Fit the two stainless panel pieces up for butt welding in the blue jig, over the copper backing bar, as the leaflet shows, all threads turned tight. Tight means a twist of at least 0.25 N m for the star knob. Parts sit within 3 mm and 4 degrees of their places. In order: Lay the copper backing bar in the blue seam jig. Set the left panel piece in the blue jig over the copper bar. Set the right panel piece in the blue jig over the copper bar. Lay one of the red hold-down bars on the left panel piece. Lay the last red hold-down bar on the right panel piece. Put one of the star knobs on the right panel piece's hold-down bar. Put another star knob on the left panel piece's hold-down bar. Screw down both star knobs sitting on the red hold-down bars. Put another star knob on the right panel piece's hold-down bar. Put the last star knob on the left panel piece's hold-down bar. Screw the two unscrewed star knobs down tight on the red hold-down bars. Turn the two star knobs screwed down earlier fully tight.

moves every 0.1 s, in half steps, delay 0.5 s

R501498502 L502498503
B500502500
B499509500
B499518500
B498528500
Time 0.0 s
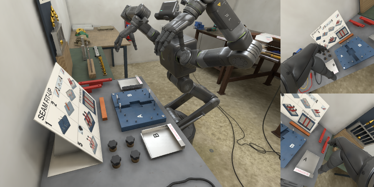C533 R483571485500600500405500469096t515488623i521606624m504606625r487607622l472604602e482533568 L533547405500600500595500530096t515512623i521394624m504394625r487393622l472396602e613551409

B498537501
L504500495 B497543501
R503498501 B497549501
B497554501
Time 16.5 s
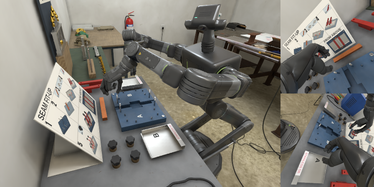C533 R492605473497599515512516402018t515530625i524562626m506563626r490540566l479539560e512579558 L467601410493600497595508529033t515477624i524430625m506429625r490460566l479461559e544561357

R505518497508492502500r500500501l501500501 L476548518
R505516497507492500500 L481544515499500503500
R503516498506492501500 L486536511499500503500e490518518
R503514498506494501500 L493528507
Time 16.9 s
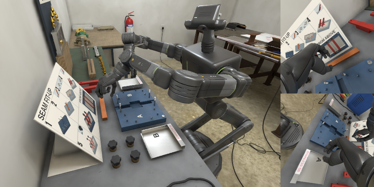C533 R492610473495598521517521404013t515532624i523560625m506561625r490540566l478539559e510579555 L459612416490599496595511529034t515478624i524429625m506429625r490460566l479461560e539567364

R504514499506494501500 L499520503
R503514498506494501500 L502512499501500502500
R503514498506494501500 L502502499
R503514498506496501500
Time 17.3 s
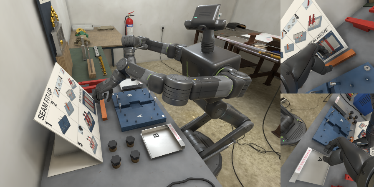C533 R492614473494596526523526406015t515532625i524562626m506562625r490540566l479539560e508580553 L453622420488599496595513529034t515478624i524429625m506429625r490460566l479461560e535572369

R503514498
R503514498503498501500
R502512499
R502508499
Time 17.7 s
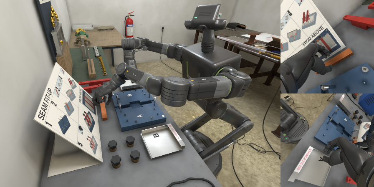C533 R492618473491595529527530409015t515532625i524562626m506562625r490540566l479539560e507581552 L452626420487599496595514529034t515478624i524429625m506429625r490460566l479461560e535574369

R502504499
R502502499
hold
hold
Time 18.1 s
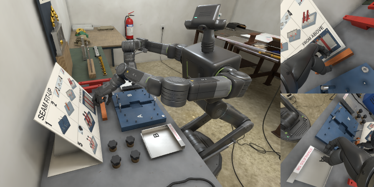C533 R492621473491594532529533410015t515532625i524562626m506562625r490540566l479539560e507582551 L452626420487599496595514529034t515478624i524429625m506429625r490460566l479461560e535574369

hold
hold
hold
R505496497
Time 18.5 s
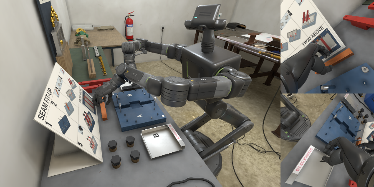C533 R492623473490594531529533410015t515532625i524562626m506562625r490540566l479539560e507583551 L452626420487599496595514529034t515478624i524429625m506429625r490460566l479461560e535574369

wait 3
L503510498
L505522497t500498500i500502500m500503500
L505526497t500496500i500504500m500505500
L503522498
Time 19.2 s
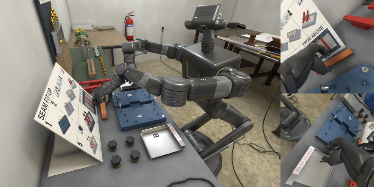C533 R493622473491594531528533410015t515532625i524562626m506562625r490540566l479539560e507583551 L452626420487599496595514529034t515478624i524429625m506429625r490460566l479461560e535574369

L503512498t500496500i500504500m500505500
Lt500497500i500504500m500500499
Lt500497500i500499500m500500499
Lt500497500i500499500
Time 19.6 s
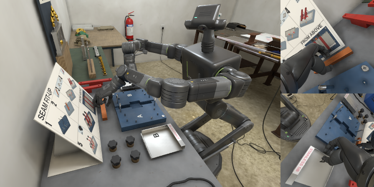C533 R492622473491594531529533410015t515532625i524562626m506562625r490540566l479539560e507583551 L453630420487599496595514529030t515476624i524431625m506431625r490460566l479461560e535576369

Lt500497500m501500500
Lt500497500
Lt500499500
Lt500492498i499505499m499504499r500500499l500500499
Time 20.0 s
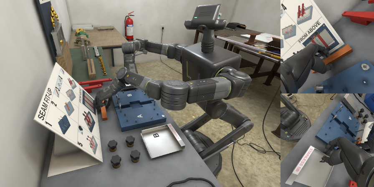C533 R492622473491594531529533410015t515532625i524562626m506562625r490540566l479539560e507583551 L453632420487599496595514529025t515472624i524432625m506432625r490460566l479461560e535577369

Lt501483494i499510497m499509496r500500497l500500497
Lt502475490i498514496m499513495
L502494499r500500497
L504470499500502500500r500500497l501499498
L507444500500506500500t503477491l501499498e506468494
L514426500499518503500r500500497l501499498
L525422498498530501500r500500497l500500498
L532430498498536501500
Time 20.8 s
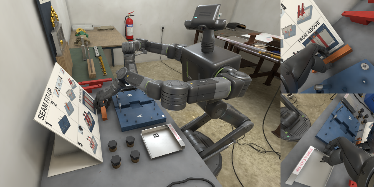C533 R492622473491594531529533410015t515532625i524562626m506562625r490540566l479539560e507583551 L453632420487599496595514529020t515468623i524433625m506433624r490460563l479460557e535577369

L532436498498538501500r500499497l500500498
L532448501497538499500
L532448501497538499500e524480468
Re499494498 L536452500500538500500t502476491r500499499l500499498e526484466
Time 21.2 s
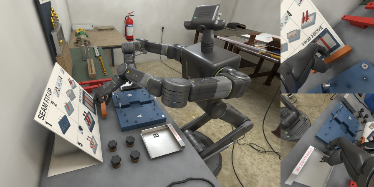C533 R492622473491594531529533410015t515532625i524562626m506562625r490540566l479539560e507583551 L455623420487599496597514520020t516468624i523434625m506434625r490460560l479459555e538571364

L538456499500538500500e526490466
L539462498499536498500e524494470
L542468499497536499500r499498499e524498470
L548474500497538499500e524502470
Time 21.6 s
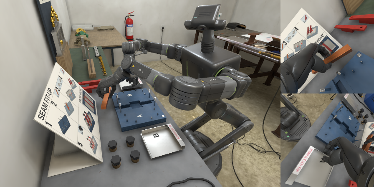C533 R492622473491594531529533410015t515532625i524562626m506562625r490540566l479539560e507583551 L461612420486599498599514492020t516468624i523434625m506434625r490459557l479459552e543566356

L550480501499538498500e524508470
L553490501499538498500e524512470
L554498498499538498500e524516470
L552508500499538498500e518520476
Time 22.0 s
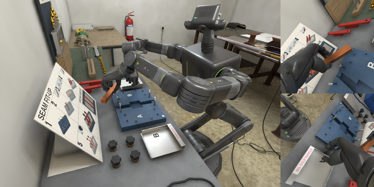C533 R493622473490594531529533410015t515532625i524562626m506562625r490540566l479539560e507582551 L468604420487599501593513466020t516468624i523434625m506434625r490458556l478458551e548565349

L548514500498538501500
L543522501497538499500
L540526500497538499500
L539530501499538498500
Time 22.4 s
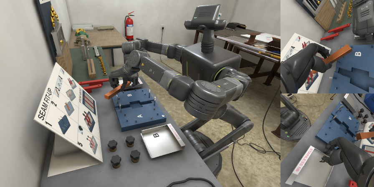C533 R493622473490594531529533410015t515532625i524562626m506562625r490540566l479539560e507582551 L479602421487599503580512441020t516469624i523434625m506434625r490457556l478458551e554567343

L538534499499536498500
L535532499499534498500
L532532501497532499500e504526495
L524530501498522501500t501476491e502522499
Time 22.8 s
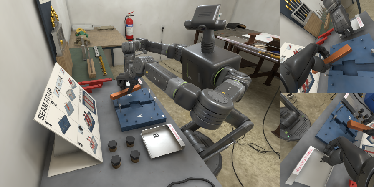C533 R492622473491594531529533410015t515532625i524562626m506562625r490540566l479539560e507582551 L488607421489599504561510422020t516469624i523434625m506434625r490457556l478458551e556573339

L517528501500514500500e502520499
L509518499e500514500
L503502498500502500500e498504501
Le498498501
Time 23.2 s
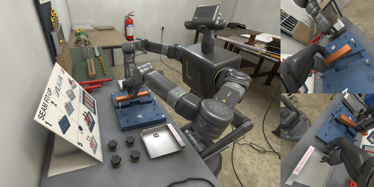C533 R492622473491594531529533410015t515532625i524562626m506562625r490540566l479539560e507582551 L495615421491599506539509408020t516469624i523434625m506434625r490457556l478458551e558580337

hold
hold
R503512501 L501494502
R501524502500498500500t500503500i500497500m500498500 L502498503501502497500
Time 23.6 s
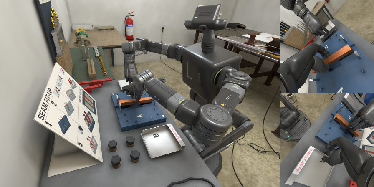C533 R492622473491594532529533410015t515532625i524562626m506562625r490540566l479539560e507582551 L498621421491599506530509405020t515469624i523434625m506434625r490457556l478458551e558583337

R500528500t500506500i500494500m500495500 L502508503
R502522499 L503516501
R504512499t500505500i500494500m500495500 L502518499
Rt500505500i500494500m500495500 L503514498
